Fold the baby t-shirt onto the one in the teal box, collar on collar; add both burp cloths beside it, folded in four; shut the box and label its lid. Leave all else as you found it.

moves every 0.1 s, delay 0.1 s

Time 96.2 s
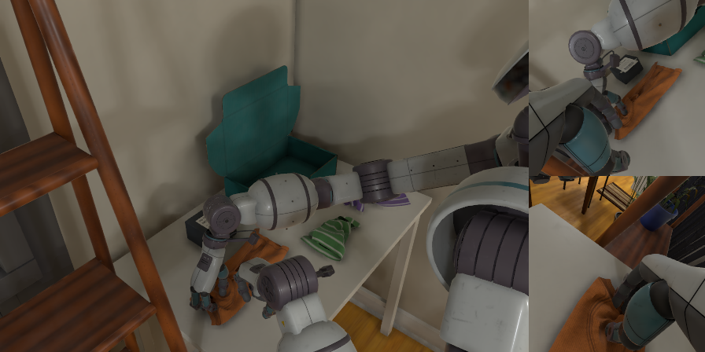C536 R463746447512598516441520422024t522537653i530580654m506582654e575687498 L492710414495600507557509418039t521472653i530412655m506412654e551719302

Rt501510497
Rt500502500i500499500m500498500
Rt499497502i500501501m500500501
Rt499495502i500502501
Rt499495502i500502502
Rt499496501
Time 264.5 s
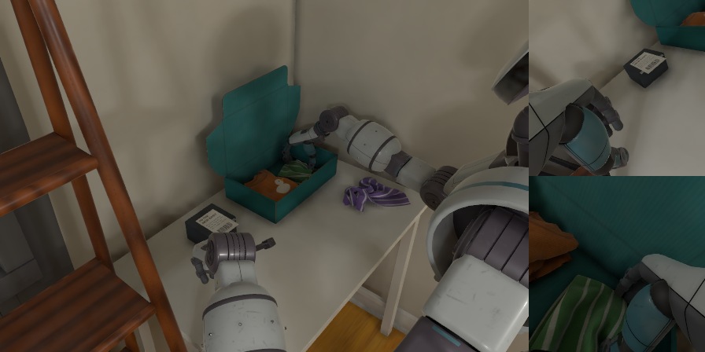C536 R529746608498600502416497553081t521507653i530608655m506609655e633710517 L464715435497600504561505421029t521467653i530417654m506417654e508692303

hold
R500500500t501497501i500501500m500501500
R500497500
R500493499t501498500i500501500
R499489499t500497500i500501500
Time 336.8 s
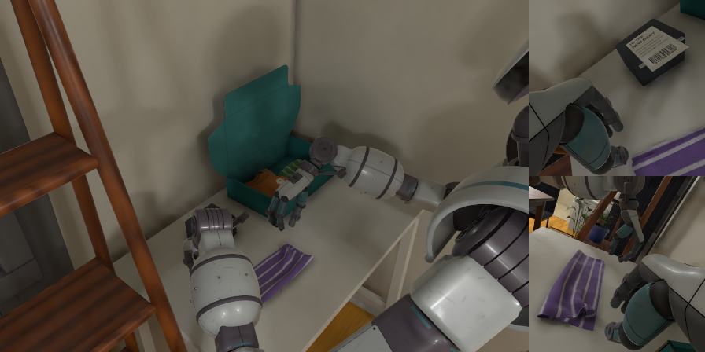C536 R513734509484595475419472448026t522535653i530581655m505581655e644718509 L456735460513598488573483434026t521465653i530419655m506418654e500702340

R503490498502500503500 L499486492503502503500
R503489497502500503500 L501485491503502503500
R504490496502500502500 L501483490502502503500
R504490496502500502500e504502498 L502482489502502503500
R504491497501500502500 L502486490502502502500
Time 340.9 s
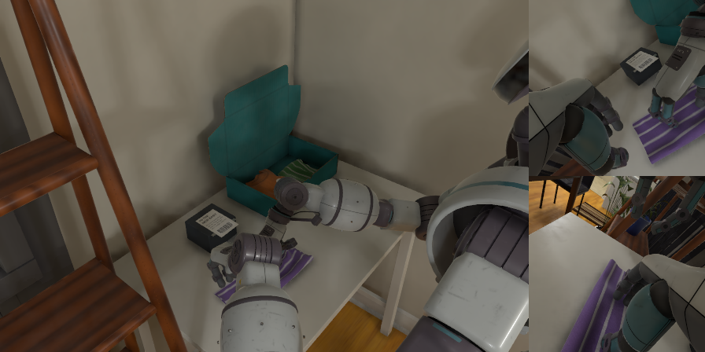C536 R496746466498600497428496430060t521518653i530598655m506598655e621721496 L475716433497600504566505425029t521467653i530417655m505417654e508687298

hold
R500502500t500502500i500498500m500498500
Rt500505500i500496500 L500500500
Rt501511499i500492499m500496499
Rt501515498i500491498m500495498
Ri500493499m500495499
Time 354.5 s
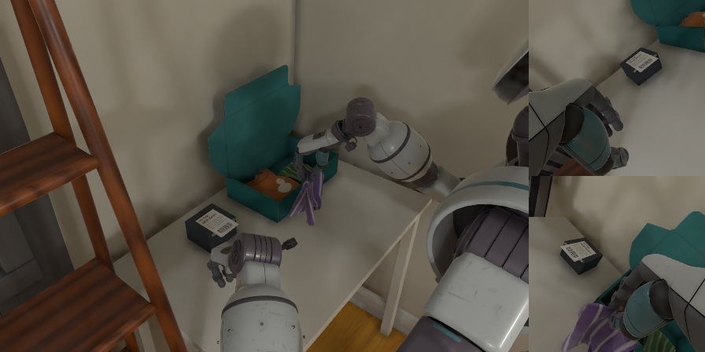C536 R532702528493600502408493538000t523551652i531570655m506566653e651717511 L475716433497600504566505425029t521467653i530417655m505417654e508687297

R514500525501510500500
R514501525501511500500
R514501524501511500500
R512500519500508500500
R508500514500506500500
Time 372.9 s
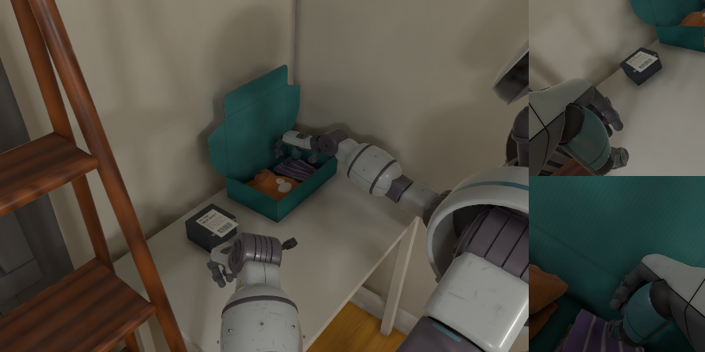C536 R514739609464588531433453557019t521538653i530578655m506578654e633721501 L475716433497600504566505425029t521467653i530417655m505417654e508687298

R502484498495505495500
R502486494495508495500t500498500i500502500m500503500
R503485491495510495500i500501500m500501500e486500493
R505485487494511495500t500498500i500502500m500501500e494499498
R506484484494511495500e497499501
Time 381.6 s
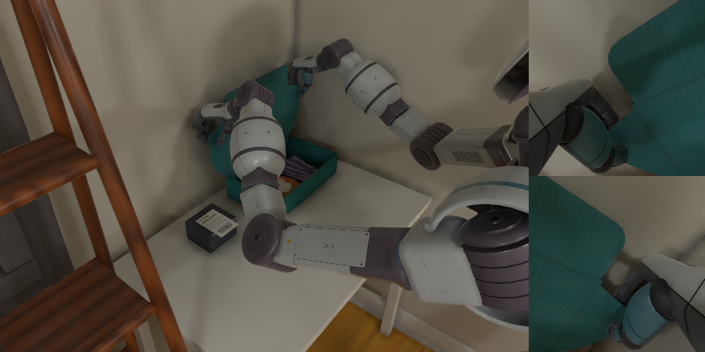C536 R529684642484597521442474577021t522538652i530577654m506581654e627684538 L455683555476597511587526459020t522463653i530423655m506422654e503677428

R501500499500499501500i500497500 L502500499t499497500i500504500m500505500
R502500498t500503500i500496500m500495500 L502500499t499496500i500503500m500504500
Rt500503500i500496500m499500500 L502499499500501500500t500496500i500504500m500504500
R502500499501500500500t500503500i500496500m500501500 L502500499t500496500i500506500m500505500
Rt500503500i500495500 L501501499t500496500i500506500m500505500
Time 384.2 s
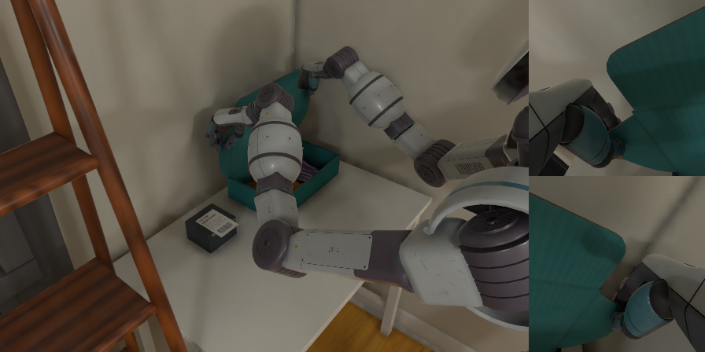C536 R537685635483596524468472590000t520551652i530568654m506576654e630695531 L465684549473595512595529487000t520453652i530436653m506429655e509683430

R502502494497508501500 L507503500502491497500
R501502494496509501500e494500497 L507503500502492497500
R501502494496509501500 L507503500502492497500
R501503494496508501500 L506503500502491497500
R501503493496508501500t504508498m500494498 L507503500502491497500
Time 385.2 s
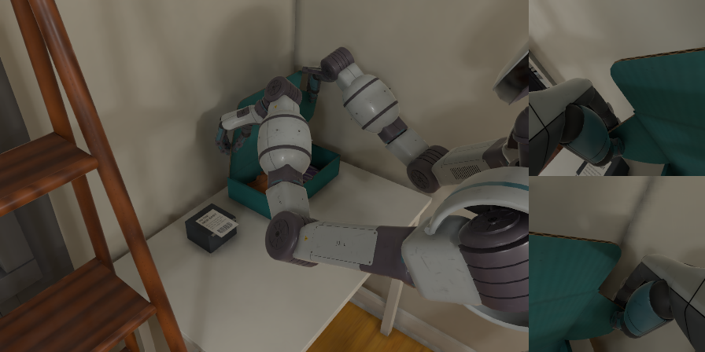C536 R540686629483597518498482598000t520552652i530569654m505575654e623698526 L471685547479597513596518519000t520452652i529435654m506430655e515682437

R500505495496508502500 L506505501503492497500e501496504
R500505495496507502500 L505505501503493497500e500496504
R499505496496505501500 L503504502502494497500e499495503
R498504498497503501500 L501504502e499496502
Rt504508497i500493497m501498499 Le500498501
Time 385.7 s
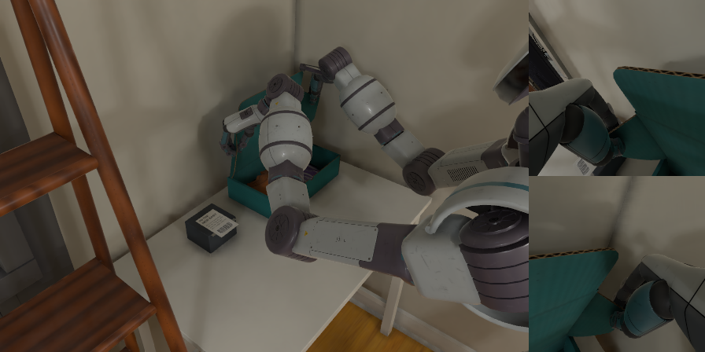C536 R541687626481597514512488599000t520552652i530569654m505574654e620698525 L474686546482597516594512532000t521453652i530435654m505431654e515680439

R498504500
hold
hold
hold
Le494496498
L500504502e484487495
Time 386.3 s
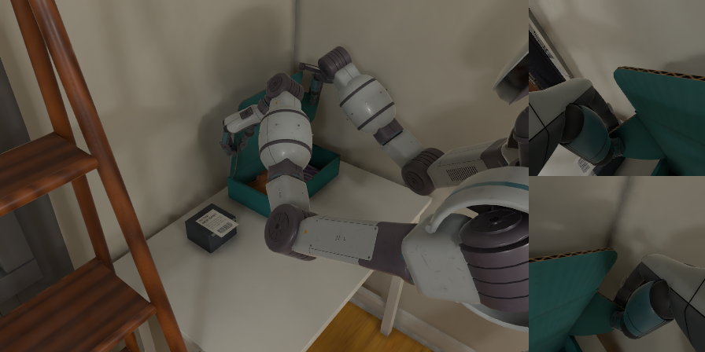C536 R541687626481597514513489598000t521552652i530569654m506574654e619698524 L475686547482597516594512533000t521453653i530435654m505431654e515679439

Le477479492
Le476476492
Le477474493
L500504501500500498500e479473493
Le480471494
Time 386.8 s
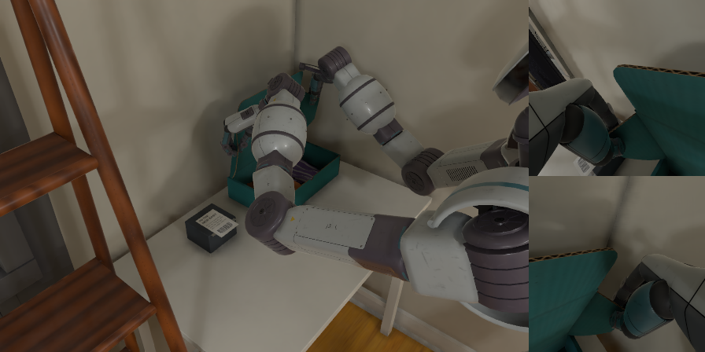C536 R541687626481597514513489598000t521552652i530569654m506574654e619698524 L475686547481597516594513533000t521453653i530435654m505432654e504669436

Le482470495
L499504501e483469496
L500504502e485467497
Le487467498
L499504501e489466499
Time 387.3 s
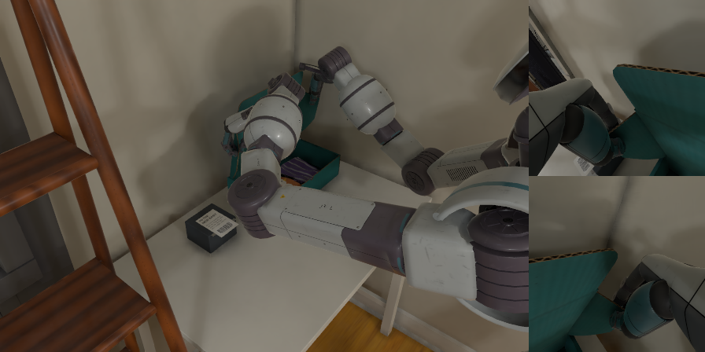C536 R541687626481597514513489598000t521552652i530569654m506575654e619698524 L475686547481597516594512533000t521453653i530435654m505432654e494649433

L499504501500499498500e490465500
L499504501e492464501
L500505501e495464502
Le497463502
Le499463504
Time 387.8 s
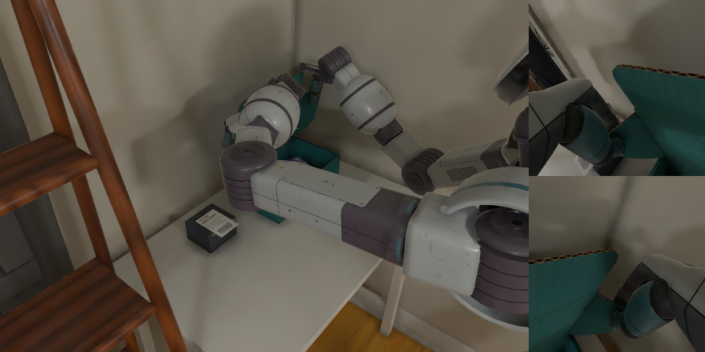C536 R541687626481597514513489598000t521552652i530569654m506575654e619698524 L475686547482597516593512534000t521453653i530435654m505432654e490634434

Rt505508498m500497499 Le502463506
R498503500499501500500 L499504501499499498500e504469505
R497503499498502499500 L499504501500498497500e504480505
R497503498497503499500 L500505501500496496500e504492505
R497503498496505499500 L501504501500494495500
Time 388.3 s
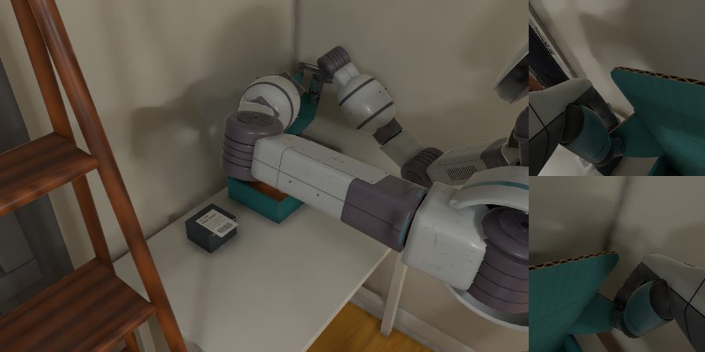C536 R541687625482598512515490598000t521552652i530569654m506575654e619697524 L475686547483597516593510535000t522453653i530435654m505432654e491618436

R497503498495507499500 L502505502500493495500
R497503497494507500500 L502504502501493495500
R498503496495507500500 L503504502501492495500
R499504495496508501500 L503505501502492496500
R499504495496508502500 L504505501503492497500
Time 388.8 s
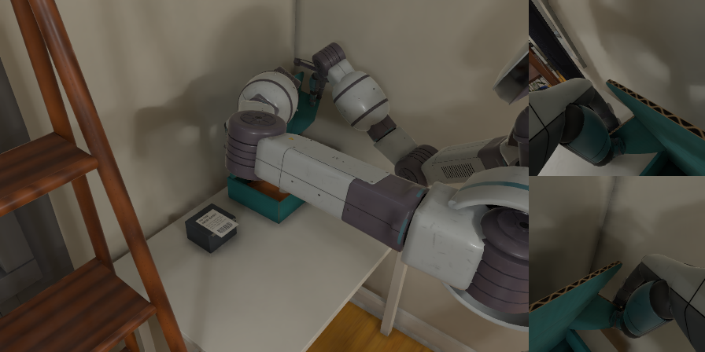C536 R541687624482598507528498596000t521552652i530569654m506575654e614695524 L477686547489598516588502547000t521453653i530435654m505432654e493619438

R499504495496507503500 L504505501503492497500
R498504496496507503500 L504505502503492497500
R498504496496508503500 L504505502504492497500
R498504496496508502500 L504505502504492497500
R498504495496507503500 L503505502504492497500
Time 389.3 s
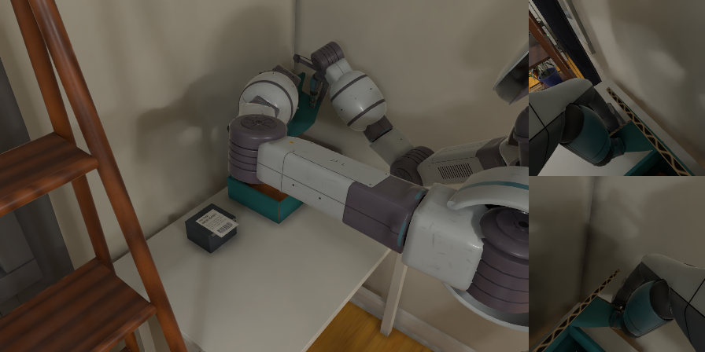C536 R542688621477597504541506591000t521552653i530569654m506575654e610695522 L479687547491597521581495559000t521453653i530435654m505432654e494621439

R498505495496507503500 L504505502504492497500e501503502
R499505496496507503500 L504505502504492497500
R499505496496507503500 L504505502504492497500
R498505495497508503500 L504505502504492498500
R498505494497508504500 L505505502504492499500
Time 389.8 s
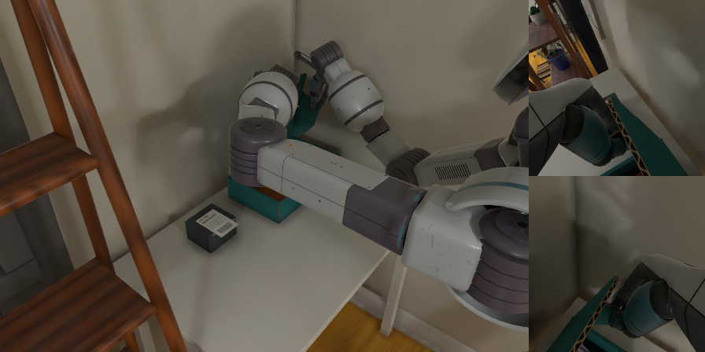C536 R542688619472596502552514584000t522551653i530569654m506575654e606695520 L482688548492596528571486569000t522453653i530435654m505432654e494623439

R499506495497508504500 L505505502504492499500
R499506496498507504500 L505505502504492498500
R498505495498507503500 L504505502504492498500
R498506494497508504500 L504505502504492499500t503490496i500503499m501503498
R498506495497508504500 L505505502504492499500
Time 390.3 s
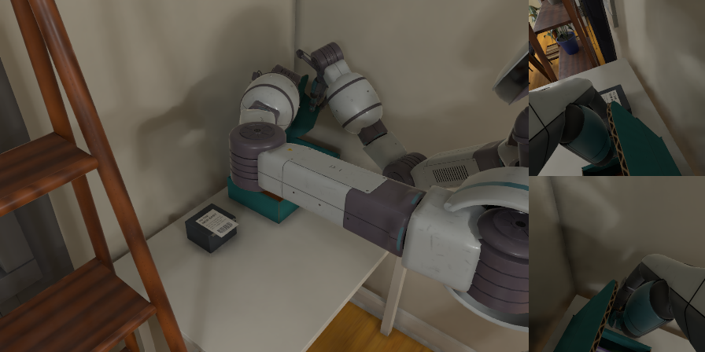C536 R541690616464593504564521574000t522551653i530569654m506574654e602696516 L484689548488593534560479577000t522454653i530435654m506432654e494627439

R498506496498507504500 L505505502504492499500
R498505496498507504500 L504505503505492499500
R498505496497507504500 L504505503505493499500
R498505497498505503500 L503504502503494499500
R497504498499503502500 L501503502502496499500e501500501
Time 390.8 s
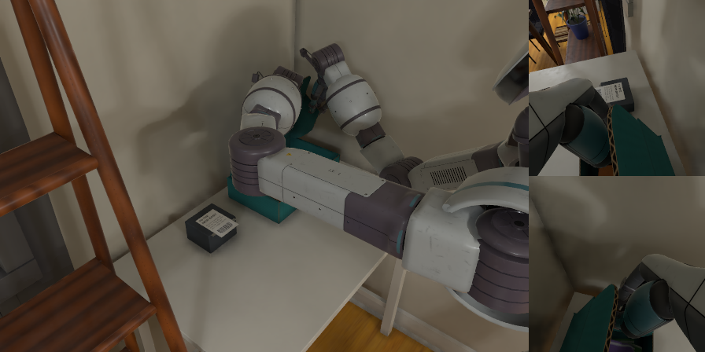C536 R541690614458591506570528565000t522551653i530569654m506574654e600697514 L486690549485591539550473582000t522454652i530435654m506432653e494629439

R498504499 L501503502
R498504500499500500500
hold
hold
R499504499500500501500 L501503500501500500500
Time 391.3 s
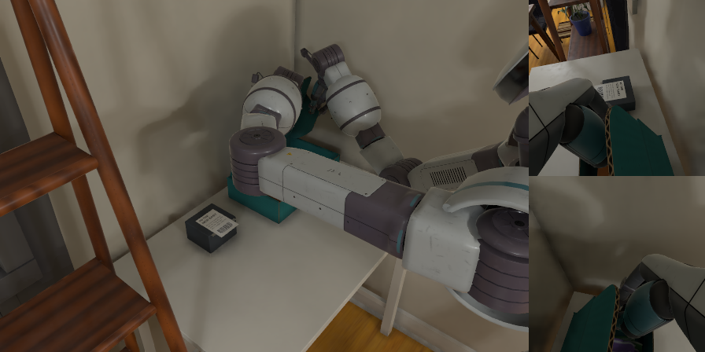C536 R541691613458590506571529564000t522551653i530569654m506574653e599698513 L487690549484590540548472583000t522454652i530435654m506432653e494629439

R501505498501500502500e506508497 L503504499502500502500e497512496
R503507496503499504500 L506507498503501503500e499533493
R505509495503499505500 L507508497503501504500e502550491
R505509494503499505500 L506508495504500505500e504549491
R505510494504500505500 L506509495505499506500e504541491
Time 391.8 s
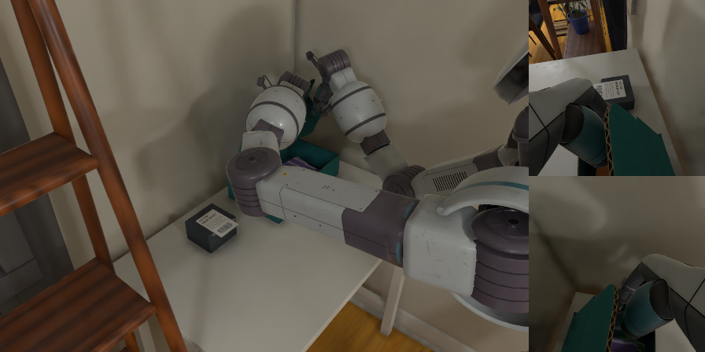C536 R543693611453588510569530565000t522551653i530569654m506574654e602702510 L489692548481588544550471581000t522453652i530434654m506432653e494641437

R505510494504500506500 L506509496505499506500e505535492
R506511494503500506500 L507510495504500506500e506535492
R505511495503500505500t504510496i499494498e514516489 L506509495504500506500e506532492
R505510495504500505500e519516492 L506509496504500505500e507529492
R505510496504499505500e522516492 L506510496504500505500e507527492
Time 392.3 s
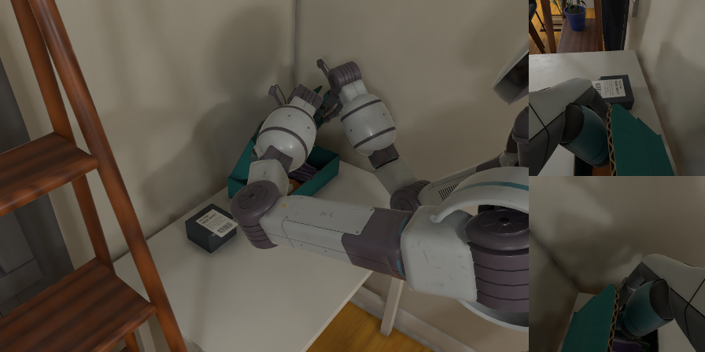C536 R546696609445582517567531567000t522551653i530569654m506574653e608711503 L492696545472582550553469579000t522453652i530434654m506432653e496659432

R505511496504499505500e522515492 L506510496504500506500e507526492
R505511496504499506500e522515492 L506510496505500506500e507525492
R505511495504499506500e523515492 L506511496504500505500e507524492
R505511495504499505500e524513493 L505511496504500505500e508522492
R504511496504500505500e524512493 L505511496504500506500e508521492
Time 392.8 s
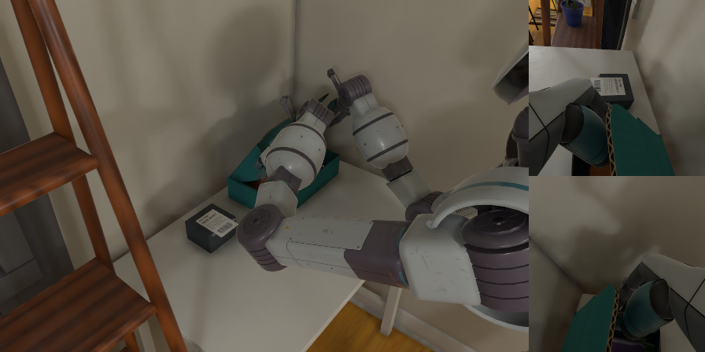C536 R549701606438575523563531571000t522551652i530569654m506574653e619719499 L495700543465575556556469577000t522453652i530434654m506432653e500672428

R504511496504500506500e523511492 L505511496504500506500e508521491
R504511496504499505500e523511493 L505511496504500505500e508521492
R503508497503499504500e522508496 L503508498504500504500e507516493
R502506498502499503500e518505499 L503507498503500503500e505512495
R501503499e511502500 L501504499501500502500t501490497e503506497
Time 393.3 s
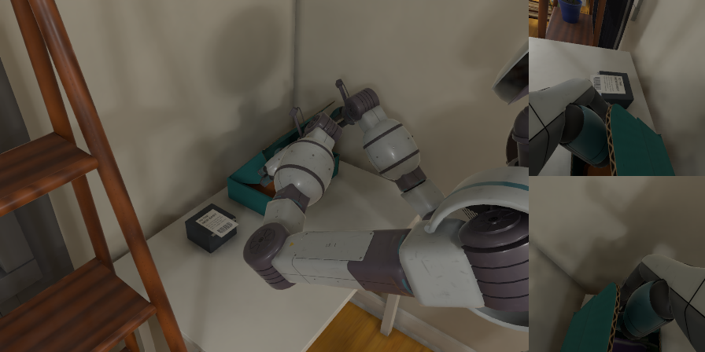C536 R551705605432568528561531573000t522551652i530569654m506574653e632725495 L497704541459567561559468574000t522453652i530434654m506432653e503683424

R500503500500500501500e504501500
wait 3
Rm499499500
hold
hold
R500502499501500501500 L500502500501500501500
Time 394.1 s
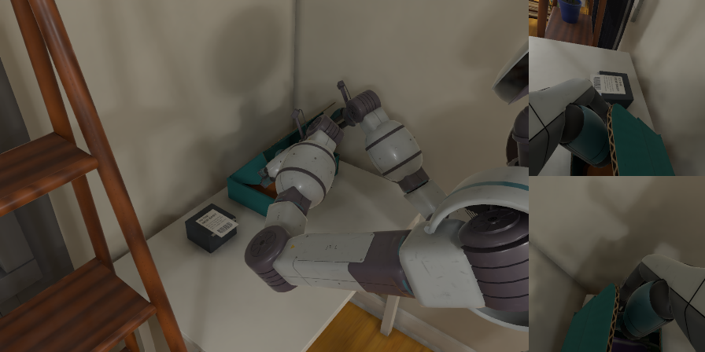C536 R551706605431567528560531573000t522551652i530569654m505574654e634725495 L497705541458567562560469574000t522453652i530434654m506432653e504684423

R500503499502499501500 L501504500501501502500
R501505499502499502500 L502506499501501503500e503507496
R502506499503499503500 L502506499502501504500m499503499e504510495
R503508498504499504500 L503509499503501504500e506513494
R503509497504499504500 L503510498503501504500e507514493
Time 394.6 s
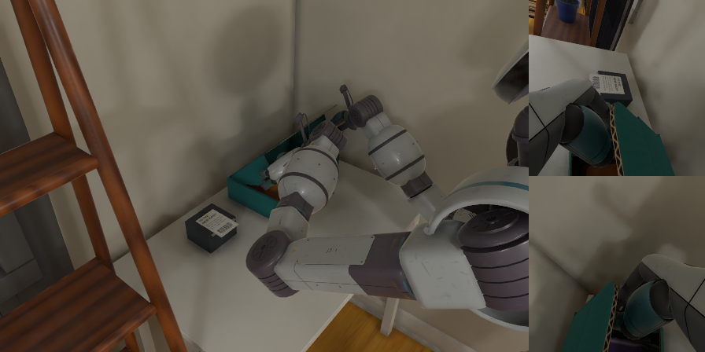C536 R552708604429563530558530576000t522551652i530569654m505574654e637727493 L498707540456563564562470573000t522453652i530434654m506432653e505686422

R502508498503500504500e515506491 L502509498503500504500i500504498m500502500e508514493
R503508498503500504500t503510497i500493498e518505494 L502510497503500504500e508515493
R503509498503500504500e517506493 L503510498503500505500e509516493
R503509497503499505500 L503510498503500505500e509515493
R502508498504499504500e515505491 L502510498503500504500e509515493
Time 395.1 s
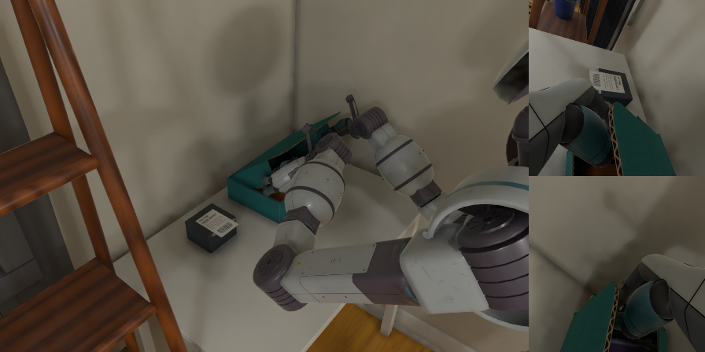C536 R553712603424556533556529578000t522551652i530569654m505574654e645730488 L499711539451556567565471571000t522453652i530434654m505432654e509694418

R502508498504500504500e517504494 L502510498503500504500e510515492
R502509498503500504500e516504493 L502510498504500505500e510515492
R502509498503500504500 L502510499504500505500e510514492
R502506499503500504500 L502508499e509512493
R501505499 L501507499502500502500e507509495
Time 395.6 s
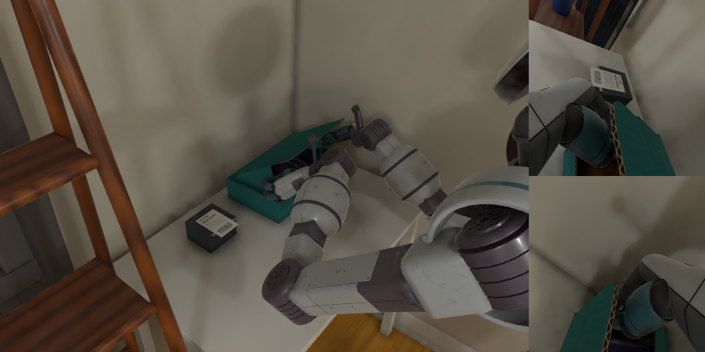C536 R555716602421549536554528580000t522551653i530569654m505575654e652733483 L500715538448548570567472569000t522453652i530434654m505432654e513701414

Le504505497
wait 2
Rt501505499i500497499m500499500
Rt500499500i500499500m500499500 Lt500491497
R500500500i500501500m500501500
R500500501
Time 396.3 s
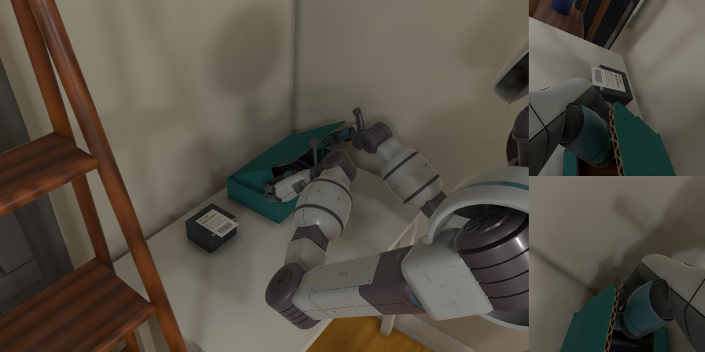C536 R555717602420547537553528580003t521550653i530570655m505575654e653733481 L500716538447547571567472569000t522453652i530434654m505432654e515703413

R501500501i500499500m500500499
R501500501i500499500
Rt500497500i500502500m500503500
R500500501t500489500i500507499m500507500
Rt500489500i500508499m501507500
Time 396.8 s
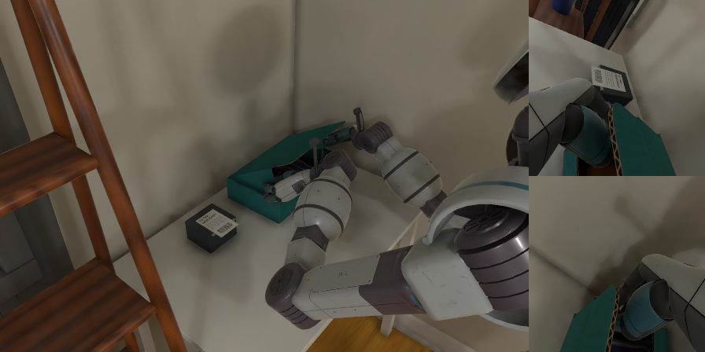C536 R555717603420547537553528580010t521546653i530574655m505580654e653733482 L500716538447547571567472569000t522453652i530434654m505431654e515703413

Ri500505500m501503500
Ri500501500m500499500
Rm500497500
Ri500499500m500497500
Rm500497500
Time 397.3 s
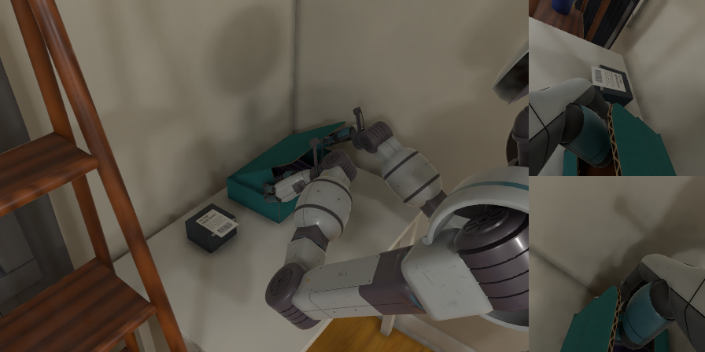C536 R555717603420547537553528580021t521538653i530578654m506581654e653733482 L500716538447547571567472569000t522453652i530434654m505431654e515703413

Rm500497500
hold
Rt500498500i500502500m500501500
Le505506498
R501501501 Lt500495498i500502499m500502499e509509498
Lt501500500i500500501m500501500e509509498
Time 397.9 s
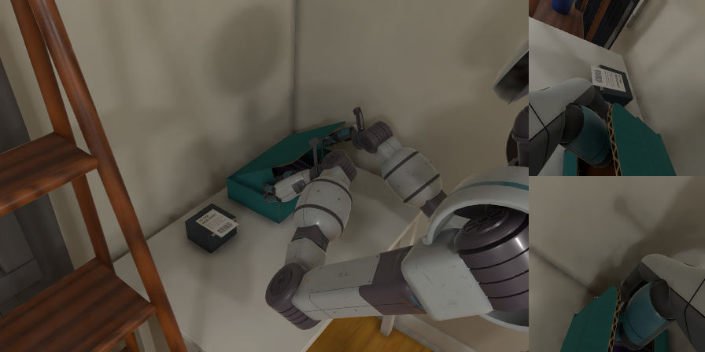C536 R555717603420547537553528580022t521537653i530579654m506579654e653733482 L500716538447547571567472569000t522453652i530434654m505431654e516704413

Ri500501500 Lt500501500i500499500m500499500e508507498
L499500499e508508497
Rt500499500m500501500 Lt500499500e509508497
Lt500499500e509508497
Ri500501500 L499500500t500503500i500497500m500497500e509507498
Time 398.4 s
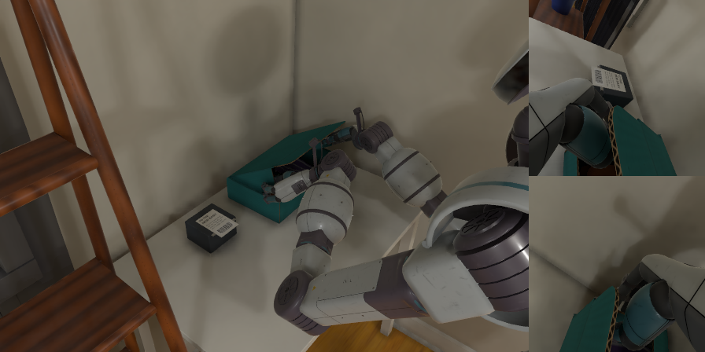C536 R555717603420547537553528580023t521536653i530580654m506580654e653733482 L500716538447547571567472569003t522455653i530433654m505430654e521709412

L499501499500500501500t500508500i500491500m500491500e509508497
Lt500510500i500489501m501488500e507506498
Lt500506500i500491500
Rt501499501 Li500495500m500498500
Li500498500
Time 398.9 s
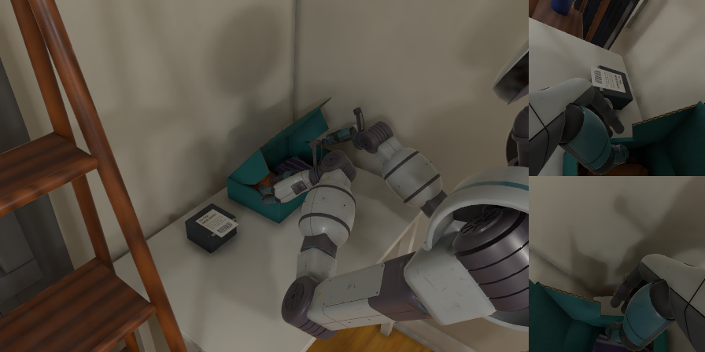C536 R556717603420547537553528580025t521536653i530581654m506581654e653733482 L500716537447547571568473569024t522464653i530421654m506418654e524711411

R501500500m500501500 L501500500t500501501i500498501m500501501
R502499499 L502499499e506505498
R505496497t500499500 L505496496t500501500m500499500e512510496
R509493493 L508493492e517513495
R514489490i500501500 L512490489t500501500i500499500e520515494
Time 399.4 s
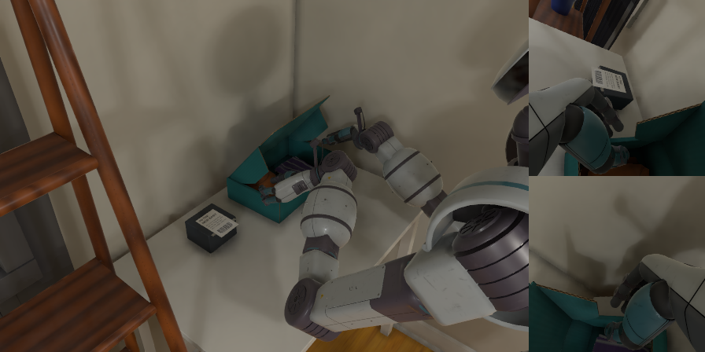C536 R556716602420547537553528580026t522535653i530581654m506582654e654733481 L501716537447547571567472568026t522465653i530419655m506419655e527713410

R517488487 L516487487e523516494
R516487488 L517488487e522515494
R513490490 L513490490e517511496
R508494494 L507494494500500501500e511507497
R503498497500499500500
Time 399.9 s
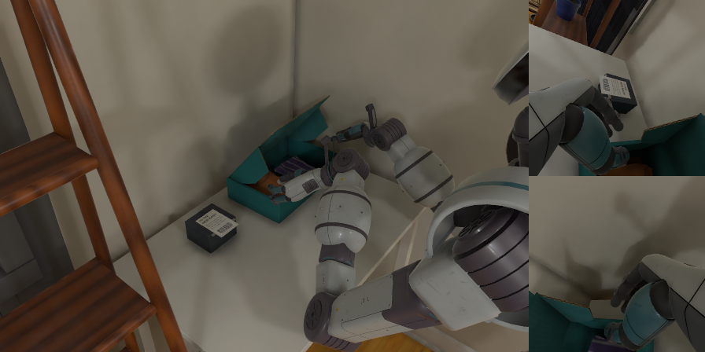C536 R565710596420547537553528580028t521534653i530582654m506582654e660734478 L508710530447547571567472568028t522466653i530418655m506418654e538721407

hold
L500501500
hold
R500498499501499499500 L500500499500501501500t500501500i500499500m500499500
R501494497502496498500 L498499497500503502500
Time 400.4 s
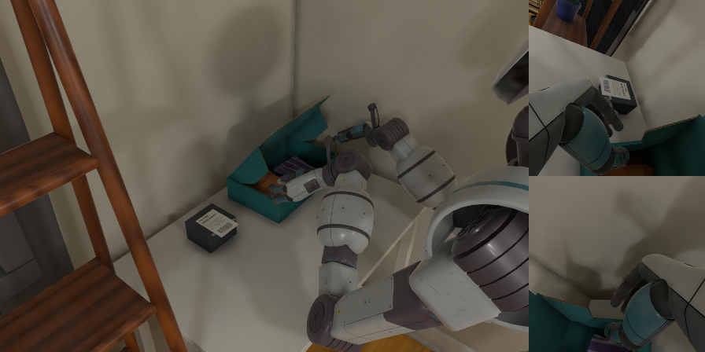C536 R565710596420547536553528580028t521534653i530582654m506582654e661734478 L508709530447547571568473568028t522466653i530418655m506418654e538721407

R501490493503493497500t500502500 L496499494499506503500t500503500i500497500m500497500
R501485489504490495500t500506499i500498500m500499500 L494499492499510505500
R500482487505488493500t500502500i500499500 L493499491499512507500t500502500m500497500
R499481487506487493500t500501500e527488521 L492499490498512507500t500503500i500498500m500497500e476497470
R498482487506487494500t500504499i500498500m500499500 L493499491498511507500e476495471
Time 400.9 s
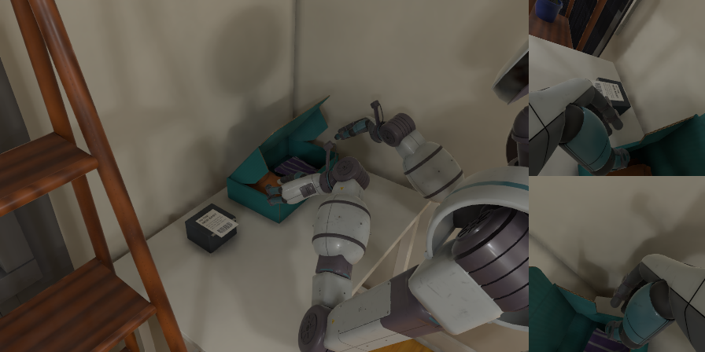C536 R565704591419551528543519588023t522538653i530581654m506581654e669732483 L506709527453544577578479559034t521469653i530415655m505415654e532722398

R498483488505487494500t500501500m500498500 L493499492499511506500t500504500i500496500m500497500e478495471
R498483488505487493500t500501500i500499500m500499500 L493499492499512506500t500502500i500498500e479495471
R497482488505487493500t500504499i500498499m500499499 L493498492499512507500t500504500i500496500m500496500e479493471
R495482488506487493500t500501500i500498500m500498500 L493498492499512507500t500502500i500498500m500498500e479491471
R494483489506487494500i500499500m500499500 L494498493499512506500t500504500i499496500m500496500e479490472
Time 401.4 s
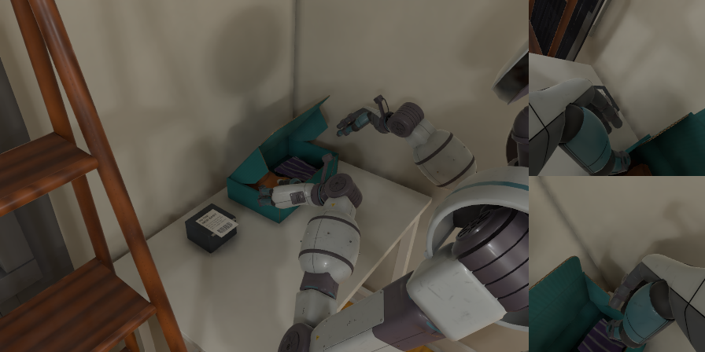C536 R564695584421559515523505597019t522540653i530579654m506579654e681725494 L503708523465541584590492542042t521473653i530411655m505410654e520719383

R494484489505487494500t500503499i500498500m500499500 L494499493498512506500t500502500i499498500m500499500e480489473
R494484488505487493500t500500501i500499500m500498500 L494498494498512507500t500505500i500496500m500496500e480488474
R493483488505487493500t500499500i500501500m500501500 L494497495499511507500t500502500i500499500m500498500e480486475
R492485489505487493500t500502500i500499500m500499500 L495499495499511506500t500505500i500496500m500495500
R491484489505487494500t500501500i500500501 L495498495499512506500t501502500i500498500m500499500
